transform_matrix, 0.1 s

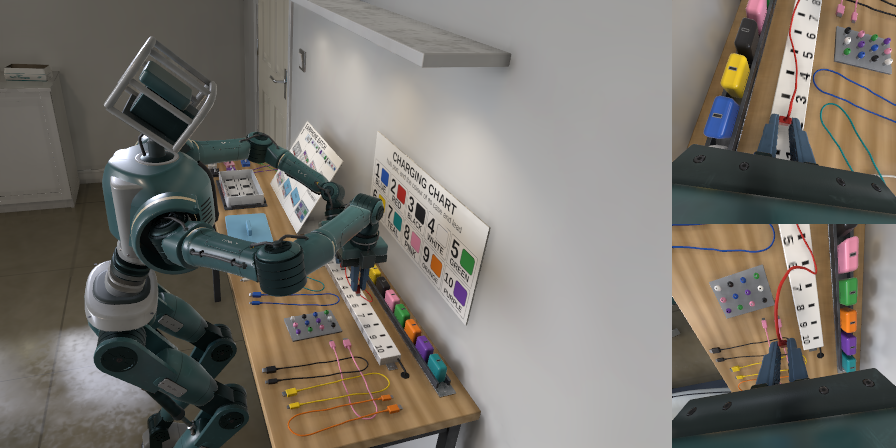R 459 -300 176, -1 0 -100, 100 -2 -1, 11. L 528 -11 56, 0 -60 -80, -100 1 0, 16. Base. Camera 34 -1231 910, 31 82 -49, 94 -32 6
right matrix: 0.017 1.000 -0.007 0.459 1.000 -0.017 -0.003 -0.300 -0.003 -0.007 -1.000 0.176; gripper: 0.011
left matrix: -0.006 -1.000 -0.002 0.528 -0.803 0.006 -0.596 -0.011 0.596 -0.003 -0.803 0.056; gripper: 0.016
base: 0.000 0.000 0.000

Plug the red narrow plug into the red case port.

right matrix: 0.017 1.000 -0.007 0.459 1.000 -0.017 -0.003 -0.299 -0.003 -0.007 -1.000 0.176; gripper: 0.000
left matrix: -0.007 -1.000 0.002 0.530 -0.801 0.005 -0.598 -0.011 0.598 -0.006 -0.801 0.051; gripper: 0.000
